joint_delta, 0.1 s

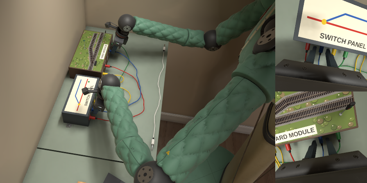R joints 25 9 -33 91 15 -91 15, 807 -21 56, 29 7 -95, 32 -95 2, 32. L joints 34 60 -62 111 -139 70 -107, 671 374 56, 30 6 -95, 34 -94 5, 32. Torso joints 945. Camera 211 1047 1174, 23 -60 -77, -89 -46 8

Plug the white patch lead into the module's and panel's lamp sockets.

R481499516544472467561500 L489509512538483541587500
